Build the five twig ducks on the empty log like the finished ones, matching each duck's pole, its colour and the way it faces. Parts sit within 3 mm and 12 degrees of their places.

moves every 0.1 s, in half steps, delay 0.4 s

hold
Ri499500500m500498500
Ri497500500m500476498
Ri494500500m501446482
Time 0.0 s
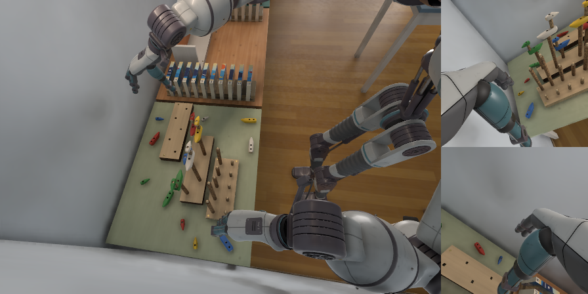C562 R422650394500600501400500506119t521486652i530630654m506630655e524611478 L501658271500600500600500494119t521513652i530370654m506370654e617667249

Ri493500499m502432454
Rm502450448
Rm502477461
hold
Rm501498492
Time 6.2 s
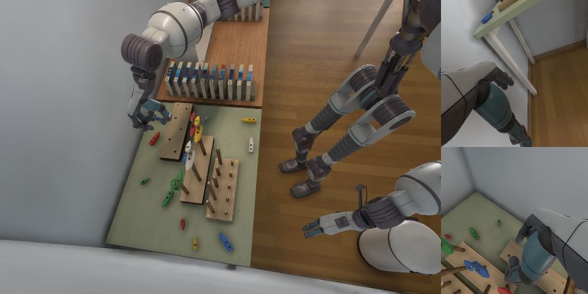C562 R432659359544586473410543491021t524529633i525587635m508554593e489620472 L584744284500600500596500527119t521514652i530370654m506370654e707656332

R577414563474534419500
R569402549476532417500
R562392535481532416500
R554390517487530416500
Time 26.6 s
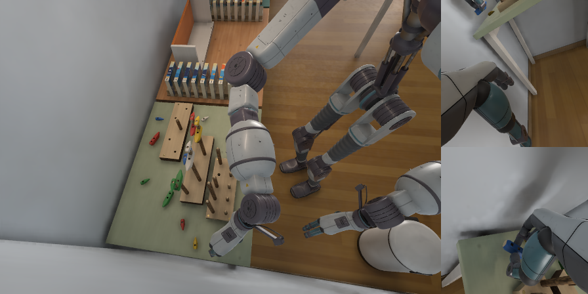C562 R484704266487599507418494444007t524537633i527574635m509554580e506637393 L584744284500600500596500528119t521514652i530370654m506370654e707656332

R416392591500442498500e419426636
R409390604500434498500e426418650
R414402611500430498500e442420649
R420418610498430498500e459426639
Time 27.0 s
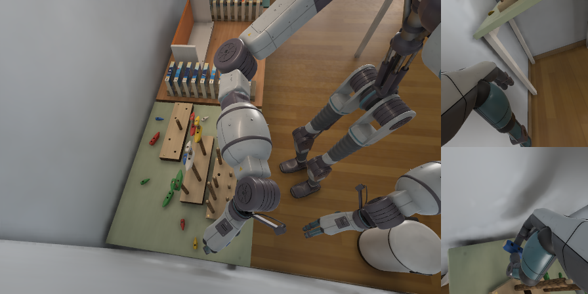C562 R478679272486599506427494432007t524537633i527574635m509555579e492624406 L584744283500600500596500527119t521514652i530370654m506370654e707656332

R429446604498434498500e475442619
R434470601498440498500
R440488600500442498500
R446494603500440498500
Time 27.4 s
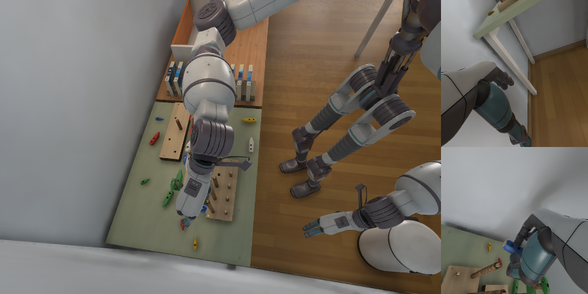C562 R463660290484599501459494409007t524537633i527574635m509555579e482612428 L584744284500600500596500527119t521514652i530370654m506370654e707656332

R450498604500440498500
R452502613501436496500
R457504620500434498500
R461512627500432498500e506502530
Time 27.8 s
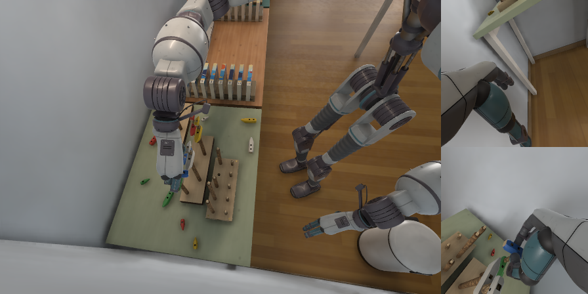C562 R449652313485599493508494400007t524537633i527574635m509555579e479603453 L584744284500600500596500528119t521514652i530370654m506370654e707656332

R464522632500430498500e504498521
R470546635502428498500e503504513
R478576636502428498500e507514508
R486598636504430499500e507520506
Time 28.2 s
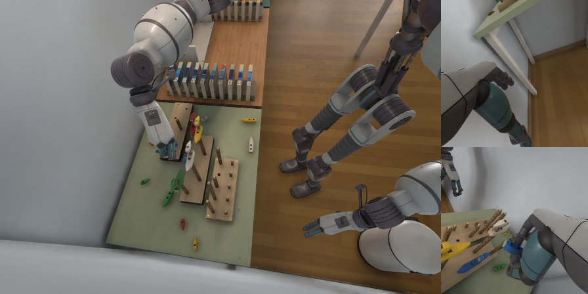C562 R440652336490599487551494414007t524537633i527574635m509555579e481605462 L584744284500600500596500527119t521514652i530370654m506370654e707656332

R489602631504436499500e507520506
R494600605504448499500e506522501
R499586575504464499500e507520497
R500556541504480501500e506512493
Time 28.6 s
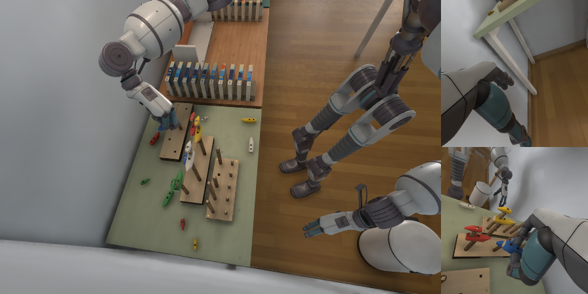C562 R436663363498599484586494449007t524537633i527574635m509555579e483607466 L584744284500600500596500528119t521514652i530370654m506370654e707656332

R501532516e503506495
R501514504502498500500
hold
hold
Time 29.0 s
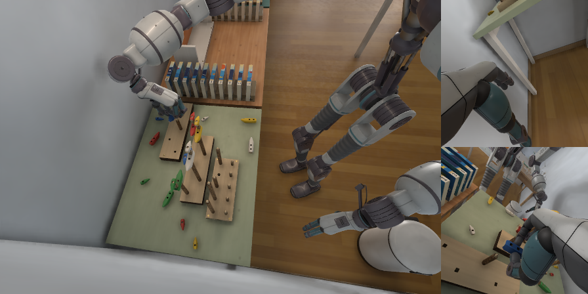C562 R435680382503599484597493478007t524537633i527574635m509555579e484611467 L584744284500600500596499528119t521514652i530370654m506370654e707656332

hold
R500502500
R500506500502500498500
R500510500505500497500
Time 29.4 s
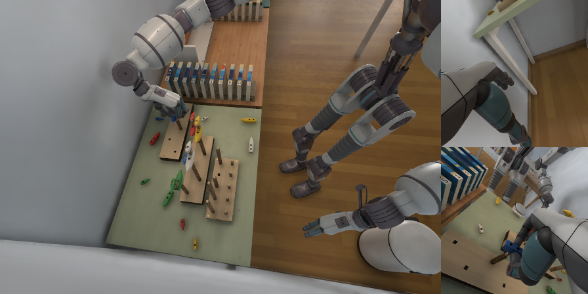C562 R435684384503599485598494482007t524537633i527574635m509555579e484612466 L584744284500600500596500528119t521514652i530370654m506370654e707656332

R500512500505500495500
R500512500
R500512500503500496500
R502512502
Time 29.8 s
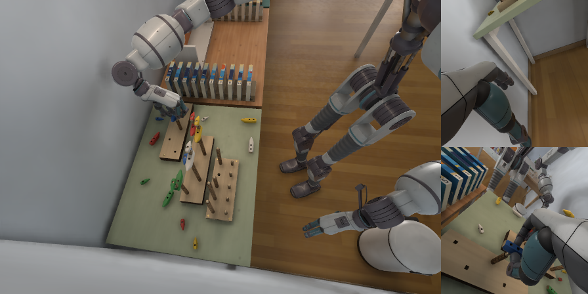C562 R435684384504599486598494481007t524537633i527574635m509555579e484612465 L584744284500600500596500527119t521514652i530370654m506370654e707656332

R500512500
R500512500
R500512500
R500512500
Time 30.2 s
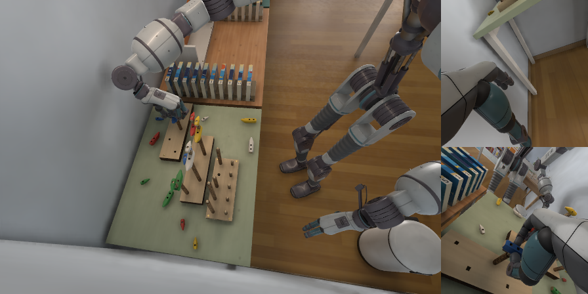C562 R435687384507599489598491481007t524537633i527574635m509555579e484613462 L584744284500600500596500528119t521514652i530370654m506370654e707656332

R500512500
R500510500
hold
hold
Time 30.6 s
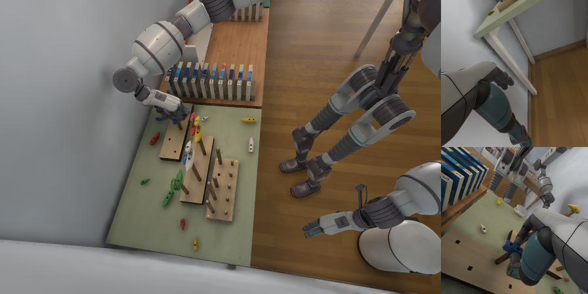C562 R435690384507599489598491481007t524537633i527574635m509555579e484614461 L584744284500600500596500528119t521514652i530370654m506370654e707656332

Rt501504499i501495498
R500500500t500501500i500499500
Rt500499500i500501500
hold
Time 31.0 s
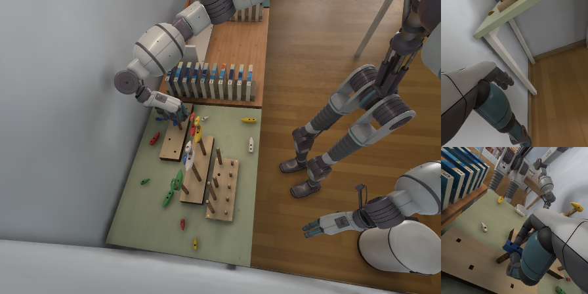C562 R435691384507599489598491481007t524538633i527574635m509555579e484615461 L584744284500600500596500528119t521514652i530370654m506370654e707656332

Rt500499500i500501500
Rt500499500
R500492500t500495500i499504500
R500476498t500492499i498511499m500499506
R500446498500502500500t500491501i498512499m500500507
R504422493500508500500t500496500i499507499m500500507e492466527
R513402478500524500500t500501501i500502500m500500507e495464542
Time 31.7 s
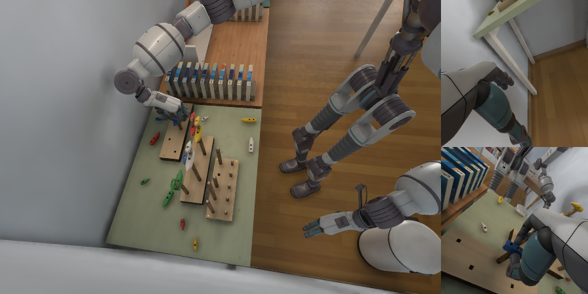C562 R435691384507599489598491481011t524535633i526577636m509555579e484615461 L584744284500600500596499528119t521514652i530370654m506370654e707656332

R527394461502542498500i500499500m500500506e502470551
R541390439502562498500m500499505e509478563
R551390423502578498500m500500503e514478568
R554394415500586498500e515476566
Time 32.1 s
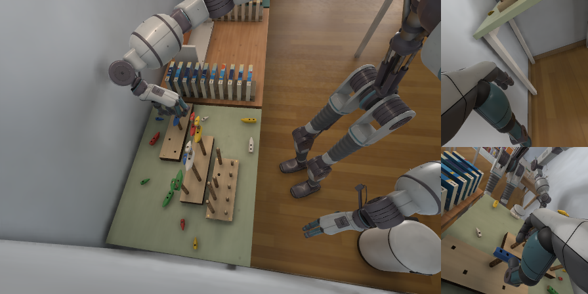C562 R436676382505599489596492474023t524528633i525587635m509555587e483609467 L584744284500600500596500527119t521514652i530370654m506370654e707656332

R554400415499588496500e510462559
R551424421499582496500e507460546
R546448426498576498500e504464531
R541470431498570498500e501474516
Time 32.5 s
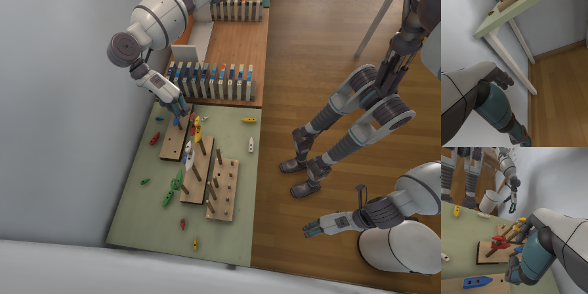C562 R445654368499600491571494430020t524530633i525587635m509554592e485603479 L584744284500600500596500528119t521514652i530370654m506370654e707656332

R540484435496566497500e497480505
R540494437496564497500e496504491
R540502435498564498500e500544471
R541510433498566498500e504582450
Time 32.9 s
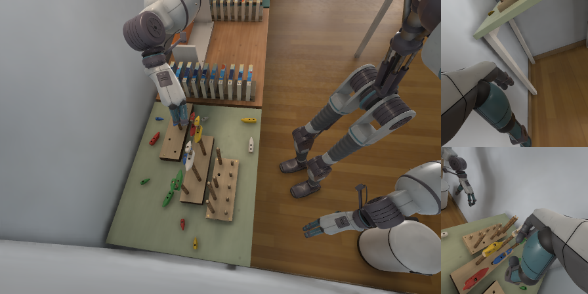C562 R454642354497600493529495405020t524530633i525587635m509555592e486597485 L584744284500600500596500528119t521514652i530370654m506370654e707656332

R539514430498568500500e509606428
R541536429498572500500e511610410
R545558423498578500500
R545578423498576500500
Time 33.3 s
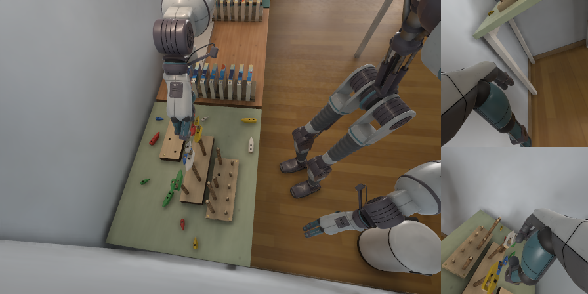C562 R463641340496600495478494403020t524530633i525587635m509555592e485602480 L584744284500600500596500528119t521514652i530370654m506370654e707656332

R541598431498568500500
R529610449500550502500
R518616473502528502500e533564458
R506606491502512502500e529546488
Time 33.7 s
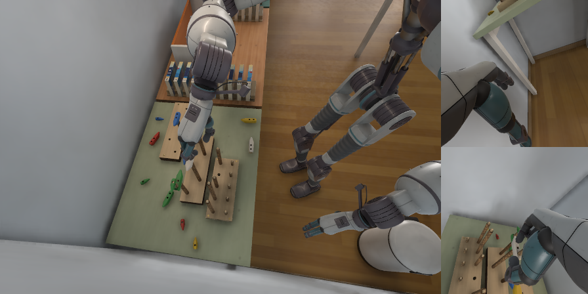C562 R471651325496600496432494427020t524530633i525587635m509555592e487622460 L584744284501600500596499528119t521514652i530370654m506370654e707656332

R502594500500504502500e526536503
R502570500
R500540498
R500516498
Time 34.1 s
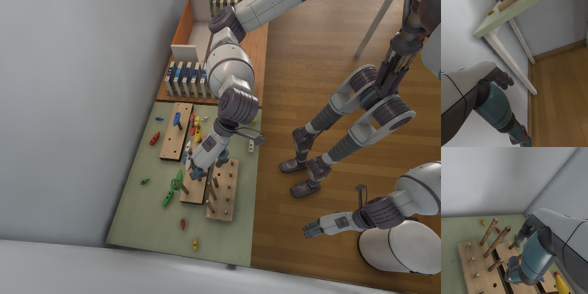C562 R475671318496600497417495445020t524530633i525587635m509555592e492634449 L584744283500600500596500528119t521514652i530370654m506370654e707656332

hold
hold
R500502500
R500502500
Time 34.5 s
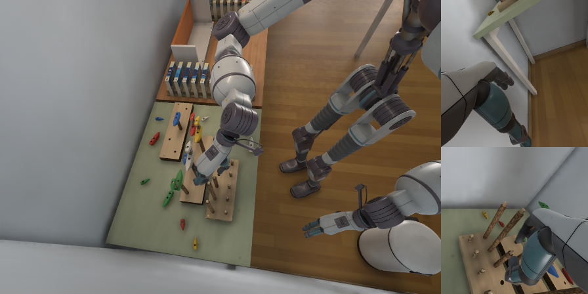C562 R475683318495600496416494446020t524530633i525587635m509555592e496639450 L584744284500600500596500528119t521514652i530370654m506370654e707656332

hold
R500500500t500501500i500499500
R500510500t500504500i500495501
R498522500
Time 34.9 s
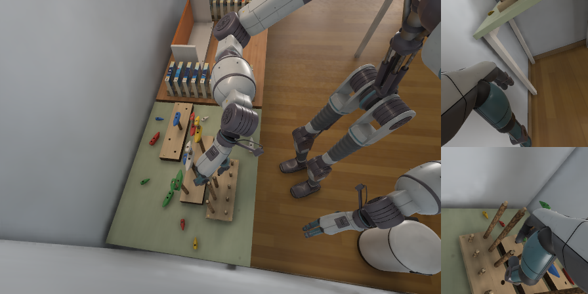C562 R476683318495600496416494445020t524530633i525586635m509555592e497640450 L584744284500600500596500527119t521514652i530370654m506370654e707656332

R498530500t500504500i501495500
R498528500i501494500
R500522500t500502500i501494500
R500516500t500502500i501495500
R500508500t500503500i501494500
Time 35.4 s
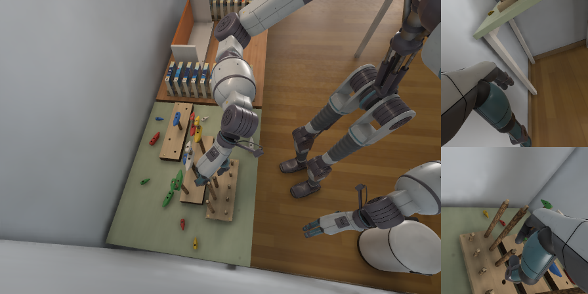C562 R476685318495600497416494445016t524532634i525583636m509555592e497641450 L584744284500600500596500527119t521514652i530370654m506370654e707656332

Rt500503500i500495500
Rt500503500i500495500
Rt500504500i500495500
Rt500504500i501494500
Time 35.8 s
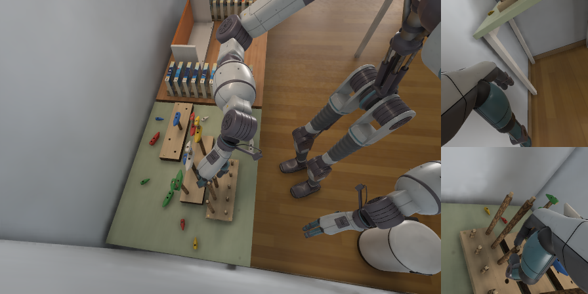C562 R475690318495600497416494445009t524536634i527576636m509555592e499643450 L584744284500600500596500528119t521514652i530370654m506370654e707656332

Rt500501499i500498499
R500500500t501503497i501497497m500500498
R500496500t501506497i501495496m500499496
R500484500t501506497e490490498
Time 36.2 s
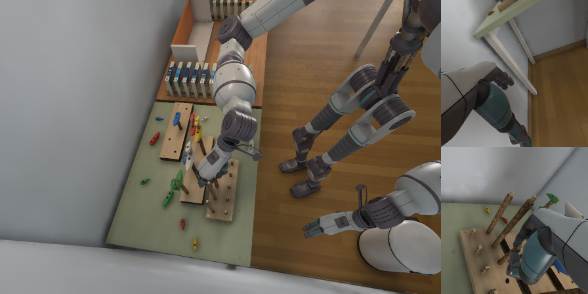C562 R475690318495600496416494445004t524538634i527571636m509555592e499643450 L584744284500600500596500528119t521514652i530370654m506370654e707656332

R500460500t500507498i501494498m500500496e484480499
R500438500m500500496e480474496
R500412500m500500496e477466493
R502402500i501494497m500500496e473462490
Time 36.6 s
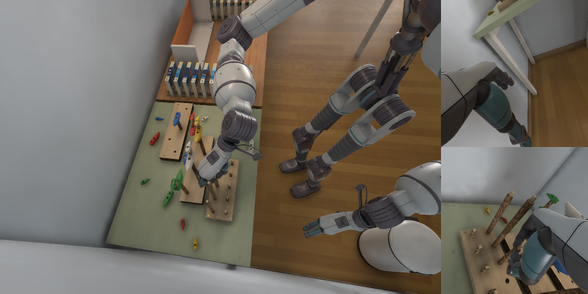C562 R475690318495600496416494445002t524539633i527569635m509554590e498642450 L584744284500600500596500527119t521514652i530370654m506370654e707656332

R503394505e471458492
R505394513t501506498m500500496e474456497
R506392538e476454517
R506392560m500500497e479452541
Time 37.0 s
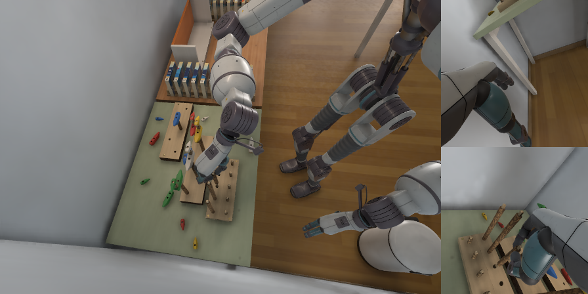C562 R475679318495600496416493446001t524540633i527569636m509554586e495638450 L584744284500600500596500528119t521514652i530370654m506370654e707656332

R495400583m500501498e483452564
R479406592e486450575
R455430591e493454582
R431454584e501460582
